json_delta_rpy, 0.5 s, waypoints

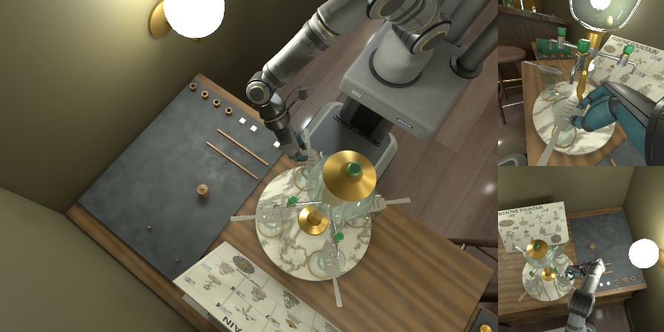R 429 -57 173, -34 42 -84, 78 63 0, 4, tips 12 27 104, 13 51 105, 6 37 55. Base. Camera 798 43 1044, -27 -21 -94, -60 80 0

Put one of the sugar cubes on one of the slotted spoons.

{"arm": {"position": {"x": -12.3, "y": 18.1, "z": 0.0}, "rotation": {"roll": 0.4, "pitch": -0.3, "yaw": 4.6}, "grip": 0.00, "thumb": {"thumb_x": 0.3, "thumb_y": 7.7, "thumb_z": -2.0}, "index": {"index_x": 1.0, "index_y": -7.7, "index_z": -2.2}, "middle": {"middle_x": -0.1, "middle_y": 0.0, "middle_z": -0.1}}, "base": {"forward": -0.5, "left": -0.2, "turn_left": 0.0}}
